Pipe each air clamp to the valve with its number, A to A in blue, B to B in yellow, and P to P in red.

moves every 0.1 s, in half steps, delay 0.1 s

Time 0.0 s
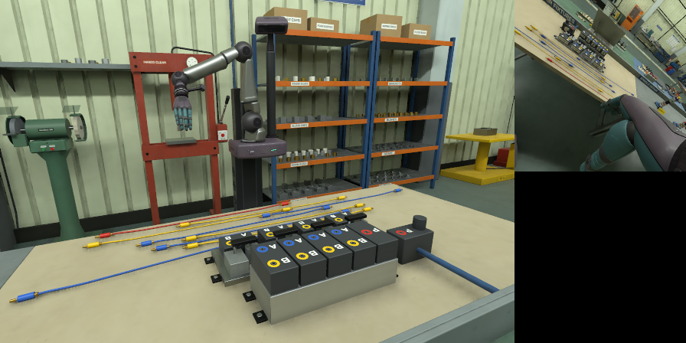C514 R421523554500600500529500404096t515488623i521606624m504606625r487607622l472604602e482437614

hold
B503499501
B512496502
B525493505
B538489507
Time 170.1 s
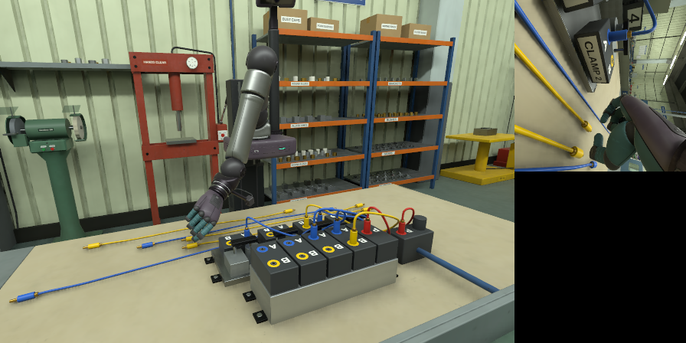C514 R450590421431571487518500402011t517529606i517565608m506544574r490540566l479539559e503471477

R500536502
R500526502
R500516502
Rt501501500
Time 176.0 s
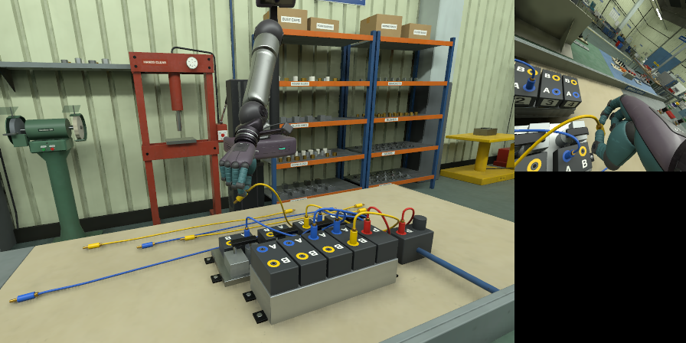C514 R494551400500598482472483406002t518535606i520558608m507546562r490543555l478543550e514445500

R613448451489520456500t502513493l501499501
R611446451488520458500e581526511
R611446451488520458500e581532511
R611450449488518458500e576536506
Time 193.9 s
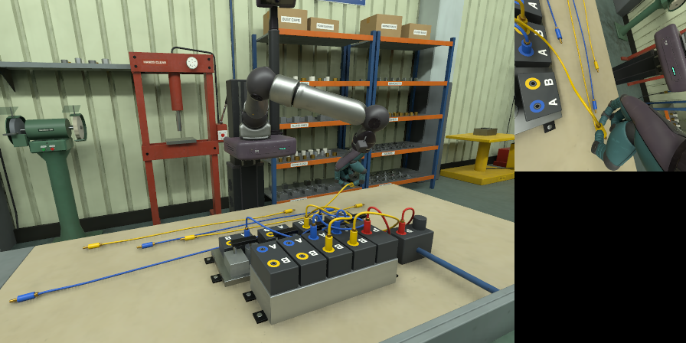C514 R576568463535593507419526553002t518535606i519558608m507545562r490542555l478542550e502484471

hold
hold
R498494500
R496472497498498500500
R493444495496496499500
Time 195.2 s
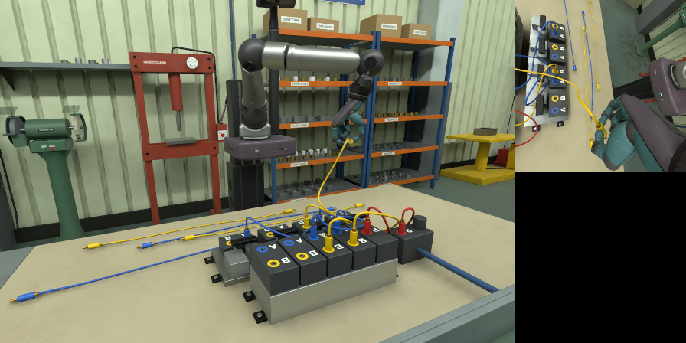C514 R571527457536593493411536527002t518535606i519558608m507545562r490542555l478542550e495459484

R485370465474476498500
R490378446474476500500t502514492
R499400419474476500500
R508426398474476500500t502516491i503484489
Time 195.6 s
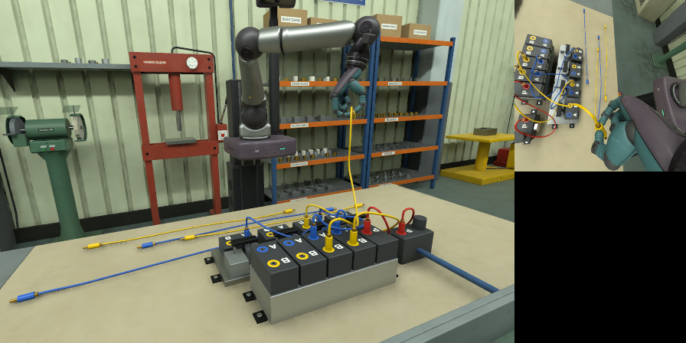C514 R569506448538591484409540508002t518535606i519558608m507545563r490543556l478542551e494452490

R513460381474476498500t502519488i504481486l501500500
R516492375474476498500t503522486i505479484
R509532380474476498500t503525483i505476481
R500566395472476498500t504528480i506474478
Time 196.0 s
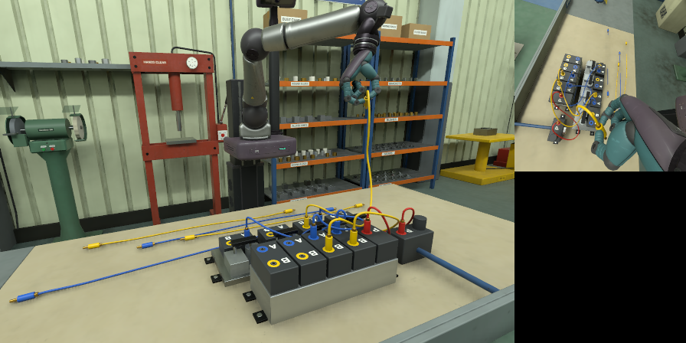C514 R572503428542588477409540490002t518535606i518558608m507545563r490543556l478542551e499455487

R488598423472476498500t504530477i507472475
R477620452472474498500
R465632478472476498500t505530476i507471474e436522484
R456634495472476498500t505530476e431520489
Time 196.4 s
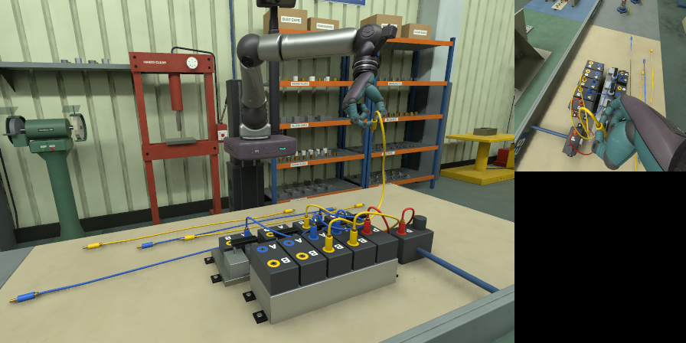C514 R569520416546584470412538471002t518536607i519559608m507545563r490543556l478542551e492459484

R443630499474476498500
R428620497474474498500
R409600488474474498500
R392580479474476498500
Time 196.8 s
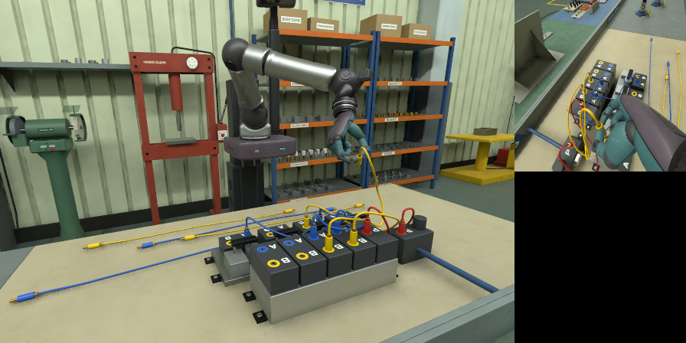C514 R559541415551578464418532453001t518536607i519559608m507545563r490543556l478542551e480462483

R379554471474476498500
R372536466476476498500e398508533
R368522463476476498500t504526480i507472477r500501499
R366514461474476498500t503523484i506475481m500501498r500501498l500501499
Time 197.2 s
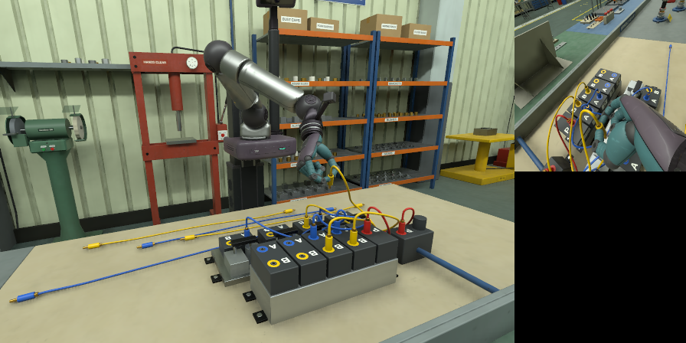C514 R539548409557572461426525438001t518536607i518559608m507545563r490543556l478542551e463463489

R367510459474476498500t502519487i505478484l500501498e396524546
R367510459474476498500t501515490i504482488e394538546
R366514463474476500500t501515491i504483489m500499500l500499500e387556549
R364516466474476500500t502518489i505480487m500499501r500500501e382574552
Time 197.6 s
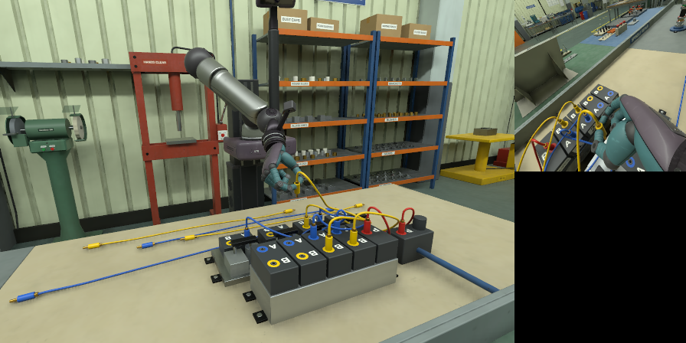C514 R517550402564566459436516425002t518535607i518558608m507546561r490544554l478543549e446468496

R364524475472476498500t501517490i504482488
R367534483472476498500t502520487i505479485m500500501l501500501
R376552503474476498500t503524484i506477482
R386566519476478498500t503526481i506475479
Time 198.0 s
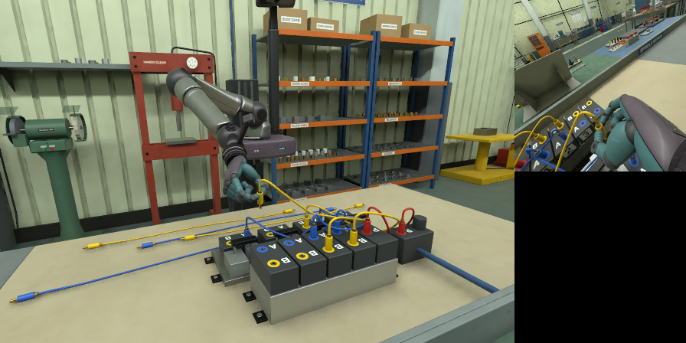C514 R495555398570559460447504415002t518535607i518558608m507546562r490544555l478542550e426486507

R409578528482484499500t504529478i507473476
R431584528488490500500t503526482i506475480
R461574518t502522486i505478484m500500499r500500499l500501499
R480560511t502520487i505479485
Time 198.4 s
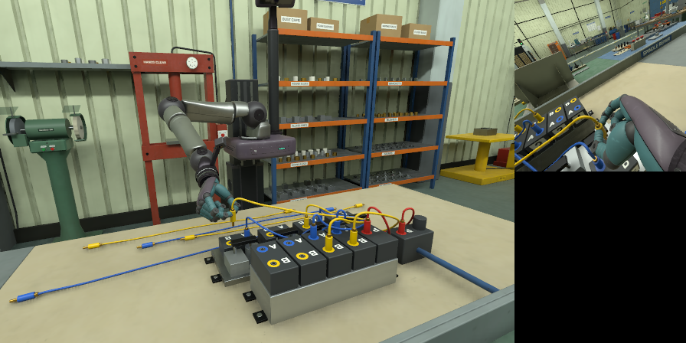C514 R481569402573555460454497411002t518535607i518558609m507546562r490544555l478542550e415508518

R493536505t502523484i505477482l500500501
Rt503526481i506475479m500500501
Rt503523484i506478482l500500501
Rt502519488i504481486m500500499l500500499
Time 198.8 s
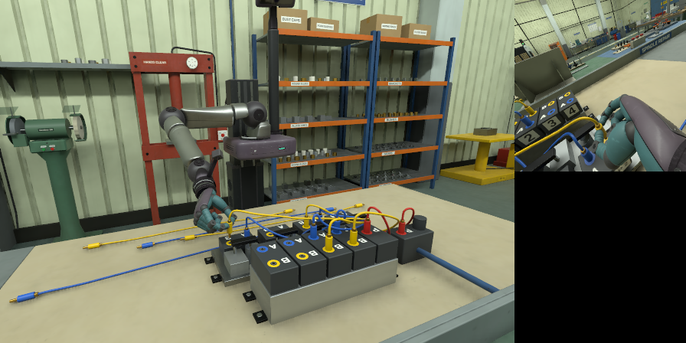C514 R480574402573555460454497411002t518535607i518558609m507546562r490544555l478542551e414514519

Rt502516491i504483489m500500499
Rm499500500l501500500
Rm500500501r500500501
hold
R504496503
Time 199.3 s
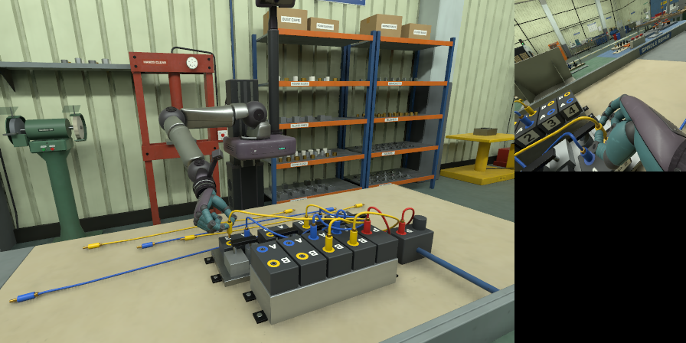C514 R480574402573555460454497411002t518535607i518558609m507546562r490544555l478542550e414513519

hold
hold
hold
R502508502497500493500
R500518502496500489500
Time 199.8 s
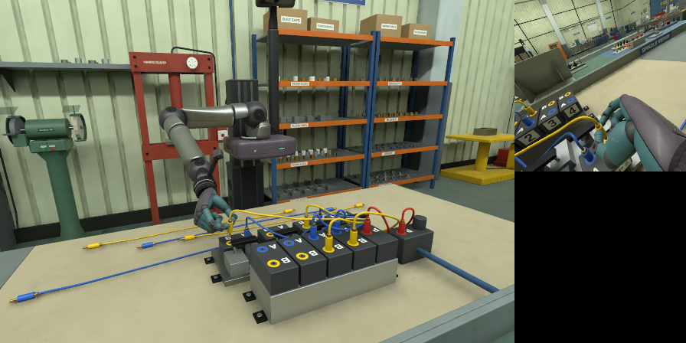C514 R481573402574555460454497411002t518535607i518558609m507546562r490544556l478542550e414514519

R500522502
R498518502497502495500
R500512502
R502512502
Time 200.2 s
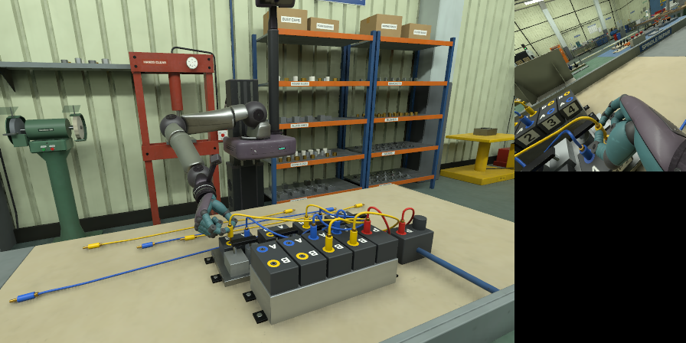C514 R481577402576551459454497411002t518535607i518558609m507546562r490544556l478542550e414522521

hold
hold
hold
R502502502503498505500
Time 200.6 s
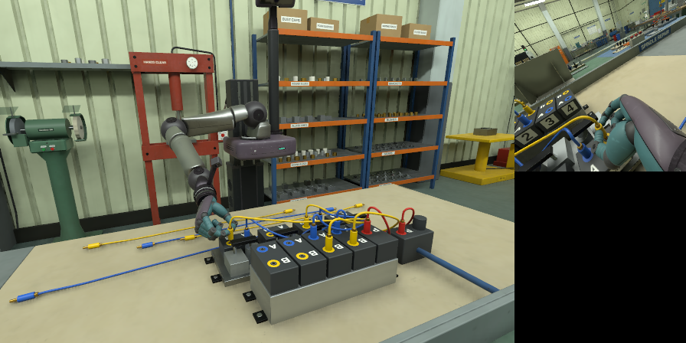C514 R481578402575551459453497412002t518534607i518558609m507546562r490544556l478542550e414524521

R500504502504498511500t501518489i504482487m500500501
R499504504t502521486i505480484
Rt503524484i506477482
R499506504t503526481i506475479
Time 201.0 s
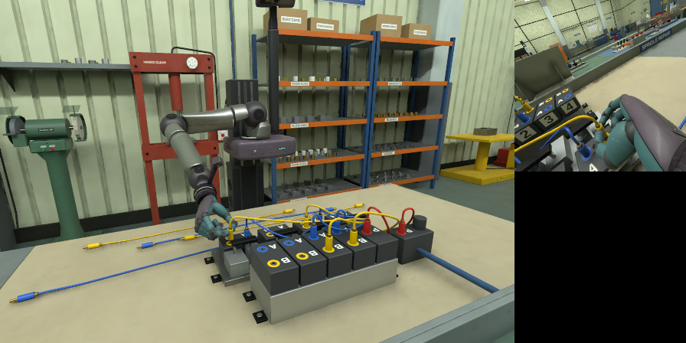C514 R481578403574555460454496411002t518535607i518558608m507546563r490544556l478542550e415519519

R501510504t504529478i507473476
R501512504t504531475i507471473
R501514504
R501516504i507471473
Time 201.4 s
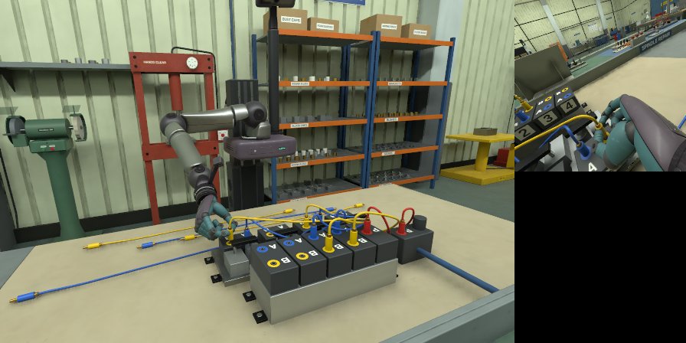C514 R481579403573555460454496411002t518535607i519559608m507546563r490544556l478542550e415520520

R499516504
R499512504
hold
hold
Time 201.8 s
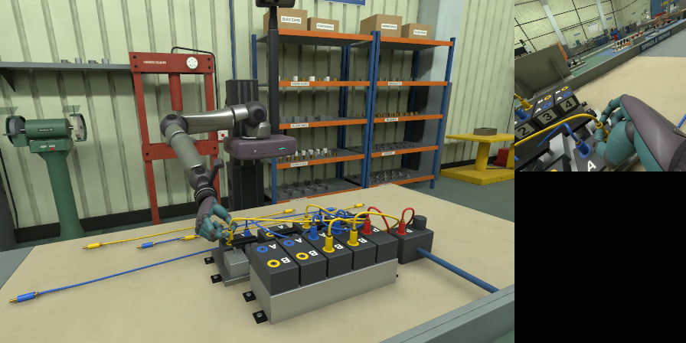C514 R481580403573555460455496411001t519537606i519560608m507546563r490544556l478542550e415521520

Rt502528477
hold
hold
hold
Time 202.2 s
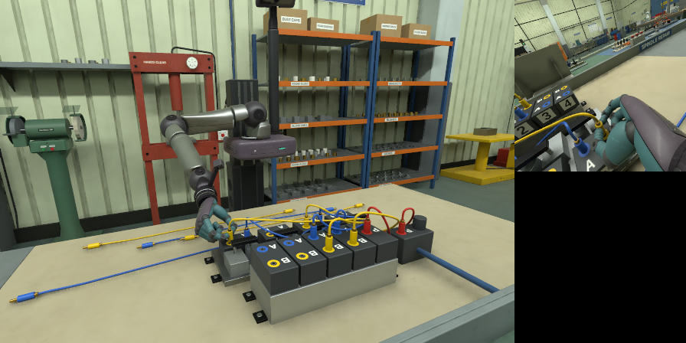C514 R481580403573555460454496411001t520537606i519560608m507546563r490544556l478542550e415521520

Rt502527479i507470475
R500500502t500515491i503483490
R500496502t500499500i500499500
R502496502t500498500i500503500
R502494502t500496500i500505500
R502490500t500496500i500505500
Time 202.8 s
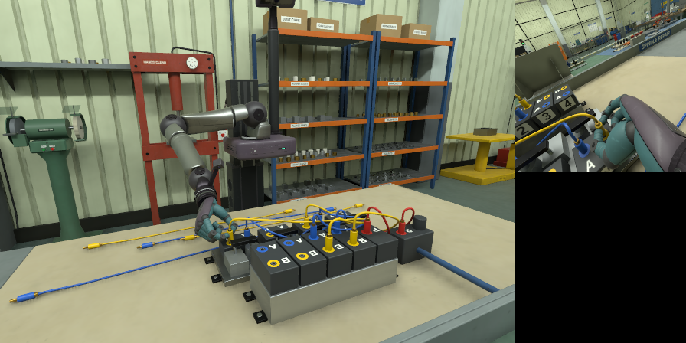C514 R481580403573555460454496411004t520535607i519561608m507546563r490544556l478542550e415520520

R502482498498500502500i500502500
R505476497489500506500t499497500m500499505r500500503l501498502
R504472499482500511500m500499506r500498505l501497504
R502478500482500509500i499499500m500500506r500497507l500498504
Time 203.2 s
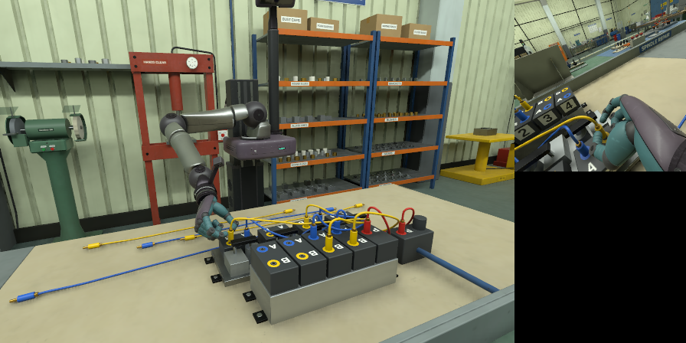C514 R481577402572555459455493411009t519531607i519564608m507545565r490543557l478541551e414521521

Rt499500500m500500506r500499504l500499503
R502494500m500499505r500500502l500499505
Rr500500502
hold
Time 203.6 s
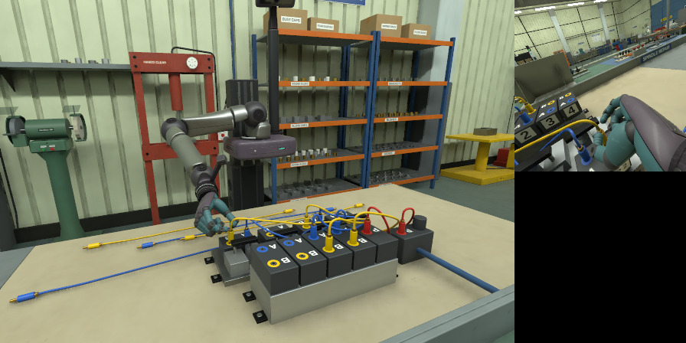C514 R481575402570555455455486412009t518530607i518564608m507544573r490542562l478539557e414524522

Rm499500501r500500502
Rt500505500i501495500r500499502l501500501
R504500503
Ri501495500
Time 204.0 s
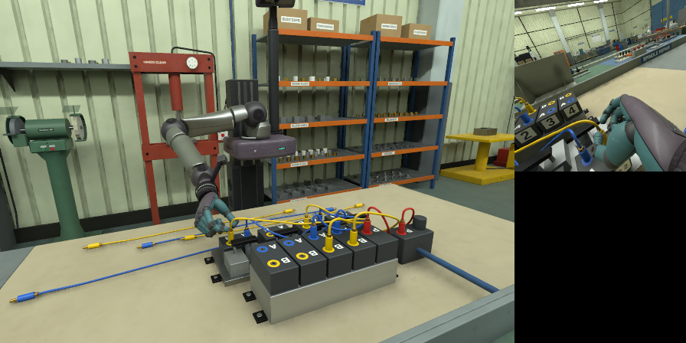C514 R481575402570555455455486412003t518534607i518560608m506544574r490540565l479539559e414525522

Ri500497500
R502500502t500504497i501493496m500500499r500500499l500501499
R502504502t502513491i503486490m500500497r500500497l500500498
R502510502t502520486i504481485l501500497
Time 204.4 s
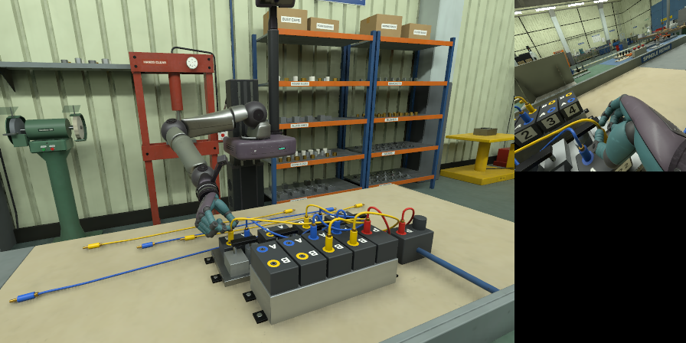C514 R481576402570555455455486412000t518536605i519556607m506544572r490540565l479539559e414525522

R502516502t502518489i504483489m500500497r500500497l501500497
R499524504t500513493i502488494m500500497r500500497
R499530504t499511494i502488495m500500497r500500497l500500498
R497536504t498508497i501490496m500500497r500500497l500500498
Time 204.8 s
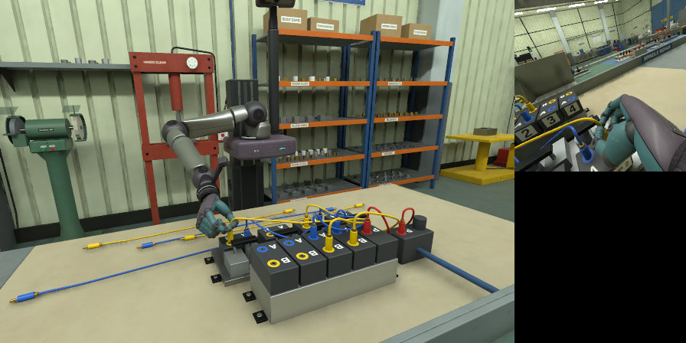C514 R482577403571555455455485412000t521539603i520554606m506544568r491540560l479539555e414527523

R498542502t498506498i500491497m501500497r500500497l500500498
R498542502i499492497m501500497l500501498
R500536500t497505499i498493497m500500497r499501498l500501498
Rt498504500
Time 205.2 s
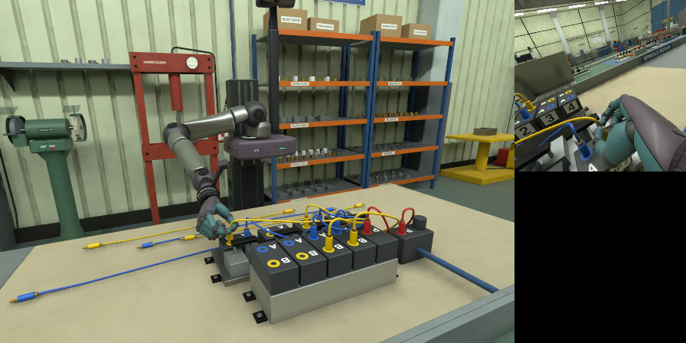C514 R482578402570555455455485412000t521539603i519556605m507544565r490540558l479540553e415529523

Rt498505499i501491498m500501498l500501499
Rt499508497i502489496r500501499l500501499
Rt499509497i502488496m500501499
R497532504
R497520504t498504499i501493498m500500502r500500501l500500501
R496506501t497496503i499501501m500499506r500499504l500499503
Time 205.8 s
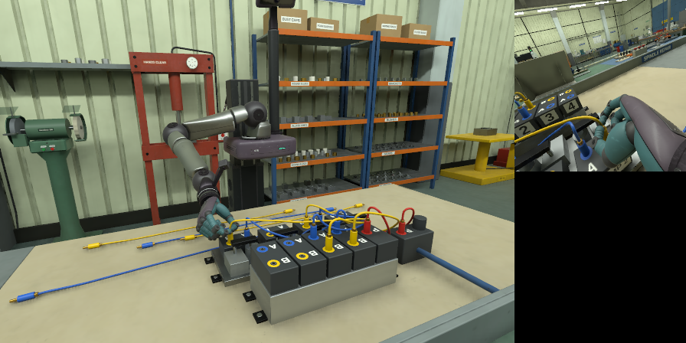C514 R482579402570555455455485412000t521540603i520556605m506545563r490541557l478541552e415529522

R496498501t496490503i498507502m500497509r500499509l500499505
R496492499t496490503i498509502m500499508
R498488500t496490503i498509502m500500506
R498482502t499497501i499504501r500500502l500500502
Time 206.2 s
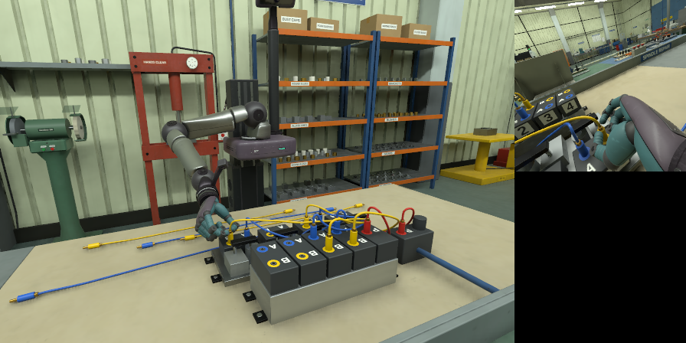C514 R481578402570555455455486412010t517529607i518565608m506543573r490540565l478540556e414527523

R491466507i499500500
R480450513500500502500l500500502
R458434522501498508500l501500501
R439430529501494516500i500499500
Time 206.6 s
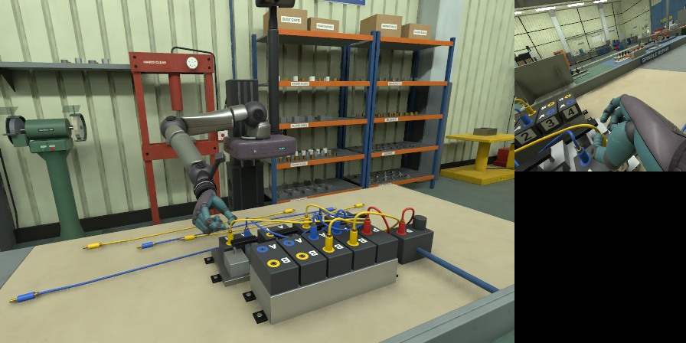C514 R478571404570556455455485412011t517529607i517565608m506543574r490540566l478540558e413519524

R433444530502490527500l501499501
R437464527502486537500
R446484522503484543500
R449494518503484547500
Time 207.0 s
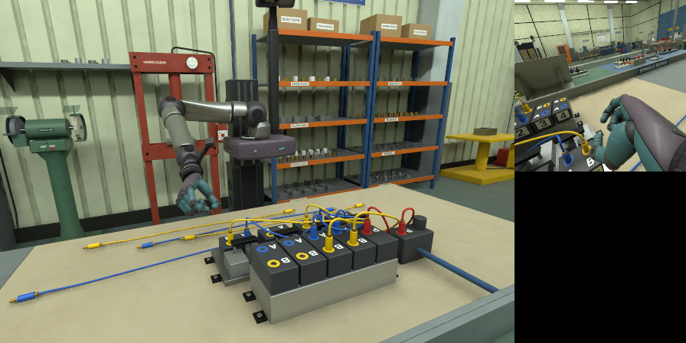C514 R467564408561569461464479409010t517529607i517565608m506543574r490540566l479539559e412499528

R451498519505484547500
R451502519505484547500
R453504517505484547500
R453508517503482547500
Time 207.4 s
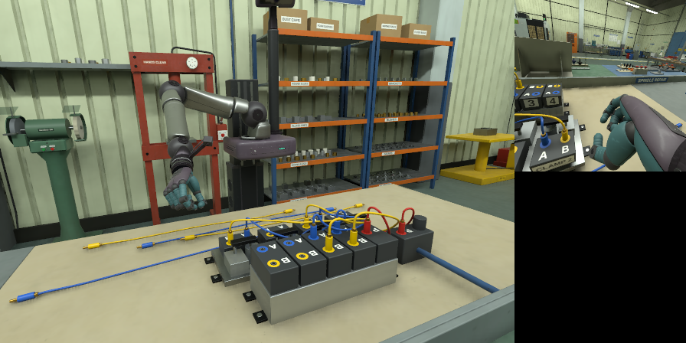C514 R457565411543584467480474406010t517529607i517565608m506543574r490540566l479539559e416485527

R453510517503482547500
R453512517503484547500
R453510515504484549500
R455510515504484549500
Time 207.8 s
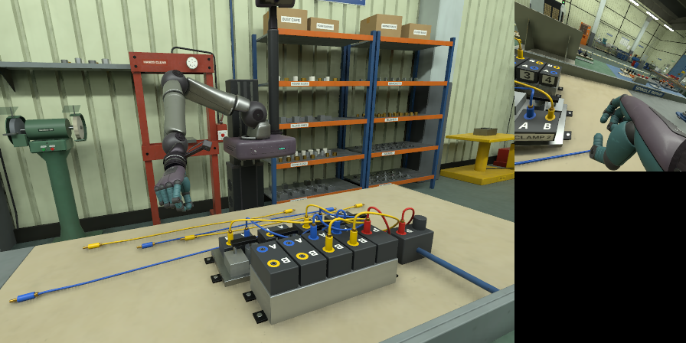C514 R448568414522593472497472404010t517529607i517565608m506543574r490540566l479539559e420477525

R455510515505484547500
R455512517503484547500
R455512517503484547500
R455514517503484547500
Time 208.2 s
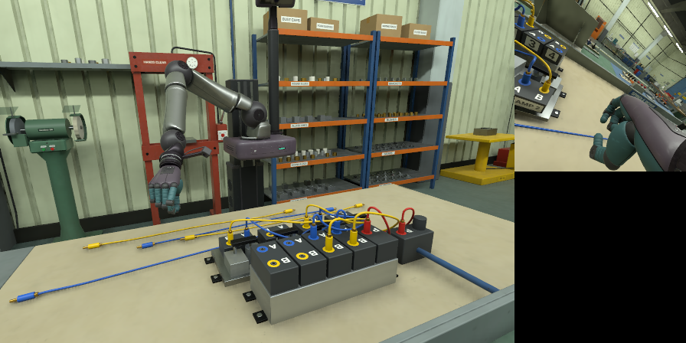C514 R440570416498597475513476404010t517529607i517565608m506543574r490540566l479539559e425469522

R455514515505484547500
R457516516505484547500
R457516516505484547500e535476471
R457520518505484547500e533482471
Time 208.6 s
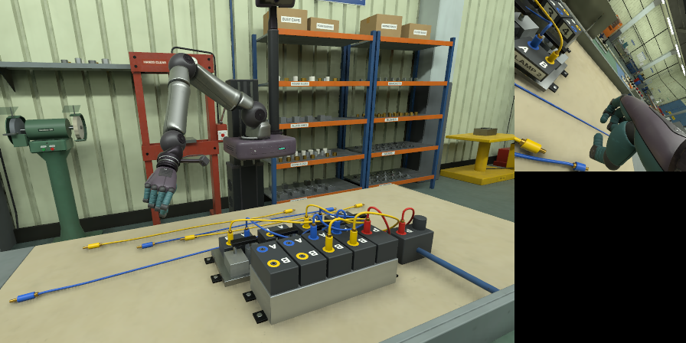C514 R431573419474594476528483405010t517529607i517565608m506543574r490540566l479539559e431464517

R457522518503484547500e534486465
R457528516503484547500e535490459
R457542516503484543500
R457556516504486537500
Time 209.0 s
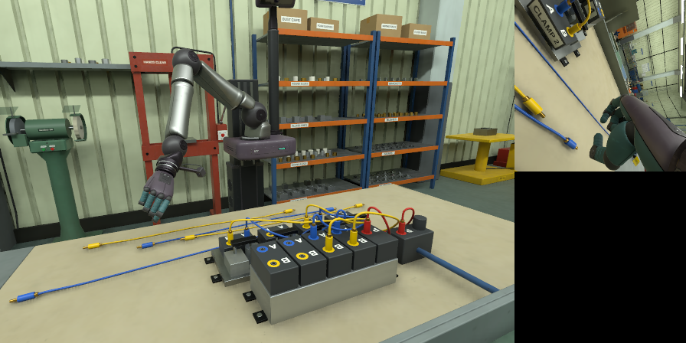C514 R423577421453584474540494408010t517529607i517565608m506543574r490540566l479539559e436463511

R468564513502492525500
R482558509
R495540505
hold
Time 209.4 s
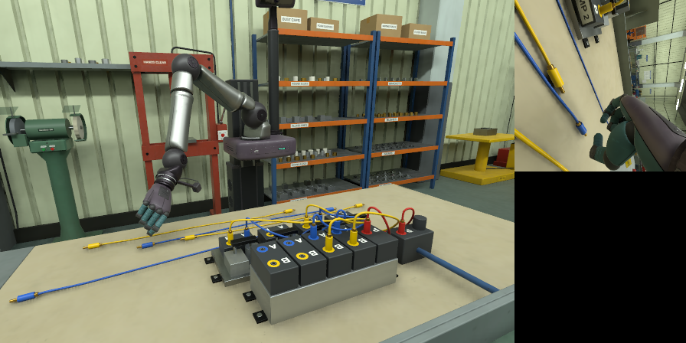C514 R418587422445579473543500410010t517529607i517565608m506543574r490540566l479539559e435469506

hold
hold
hold
R502512502
R502526502500502500500
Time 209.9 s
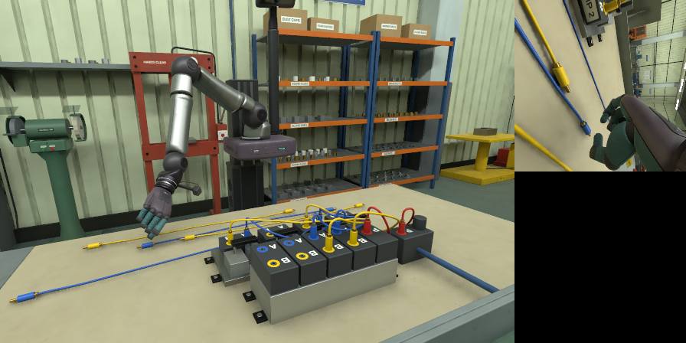C514 R418588422445579473543500410010t517529607i517565608m506543574r490540566l479539559e435470505

R502538502500504498500
R502540502
R501536504
R501526504
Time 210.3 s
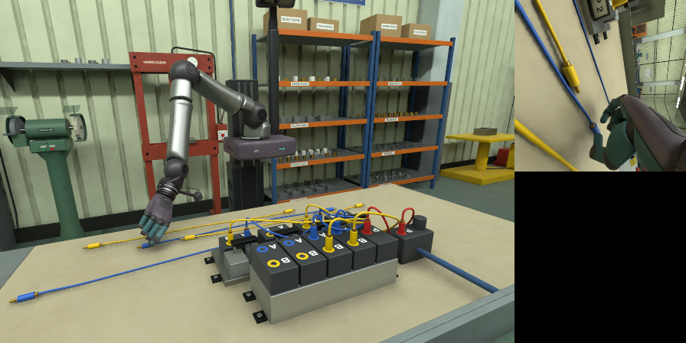C514 R418595423445580474542500409010t517529607i517565608m506543574r490540566l479539559e434475503

R502514502
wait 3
R502500502t501501500
Rt501505500i501495500
hold
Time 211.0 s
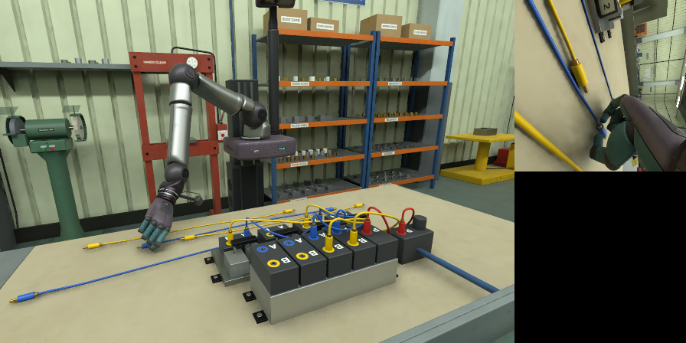C514 R418597422445580474542500409010t517529607i517565608m506543574r490540566l479539559e434476502

Ri501495500
Rt500502500i500495500
Ri500495500
Rt501502498i501495498r500500499
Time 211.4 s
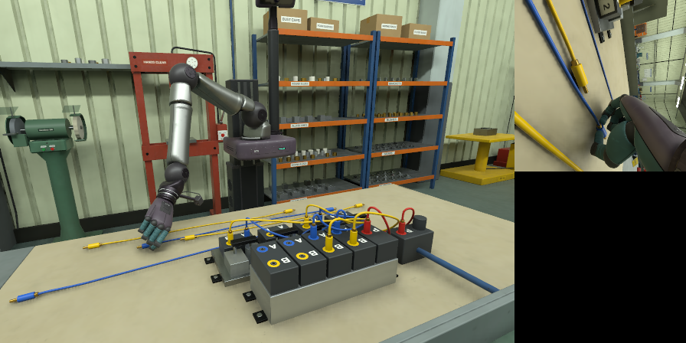C514 R418597422445580474542499409003t517534607i518559608m506543574r490540566l479539559e434476502

Rt502515491i503485490m500500497r500500497l500500498
Rt504526481i506477480
Rt504529479i506474478m500500497r500500497l501500497
Rt504529478i506472477m500500497r500500497
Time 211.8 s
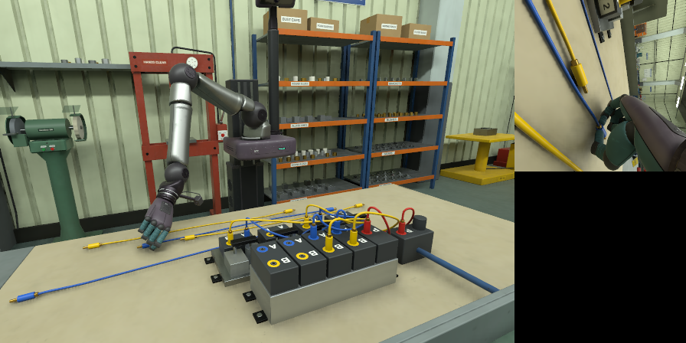C514 R418597422445580474542499409001t518534606i519558607m507543572r490540564l479539558e434476502

Rt505530477m500500497r500500497l501501498
Ri507471476m500500497r500500497l500500498
Ri507471475m500500497r500500497l500500498
R500496502
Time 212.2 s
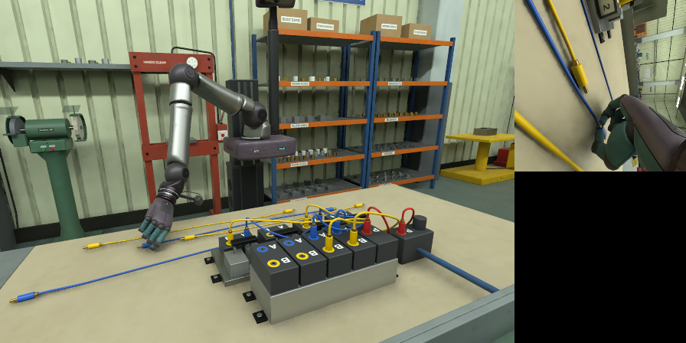C514 R418596423445580474542499409001t518535606i519559608m507543568r490540560l479539555e434476502

R500490502m500500497r500501497l500501498
R502478502
R502466502t503526480i506473479m500500497l500501498
R502450500500502498500t501523483i505476482m500500497r500501497l500501498
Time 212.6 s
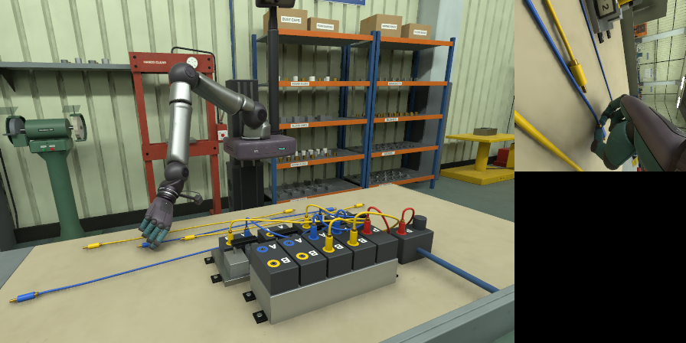C514 R418595423445580475542500409000t519535607i518558608m507543565r490541557l479540552e435474503

R502436500499504494500t501519487i504479486
R504428499497510483500t500515490i503483489m500501498l500501498
R508430499494516471500t500514491i503484490r499502499l500501499
R513434496493520465500
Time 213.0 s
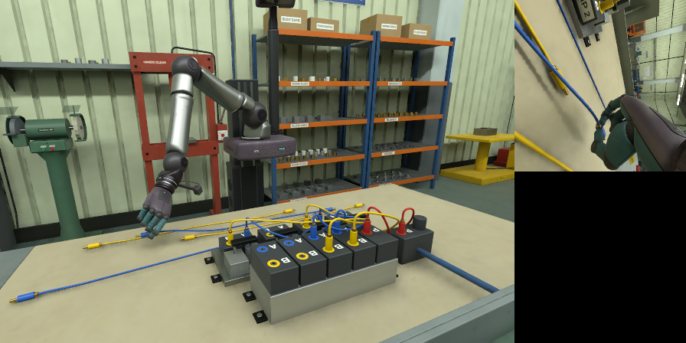C514 R419585422449582476539497408001t518535607i519558608m507544562r491541555l478542550e435467508

R515438494494522461500
R519440493494522461500
R520440491494522463500m500501501r500500501l500500501
R522442491495518469500
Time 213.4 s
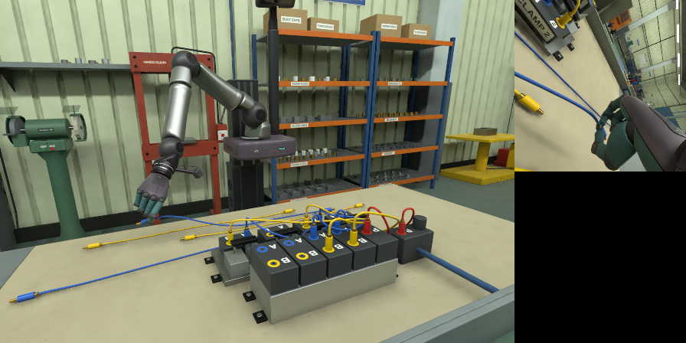C514 R422575421465591478524486404002t518534606i518558608m507544561r490543555l478542550e433463516

R524446492496514475500
R519462495
hold
hold
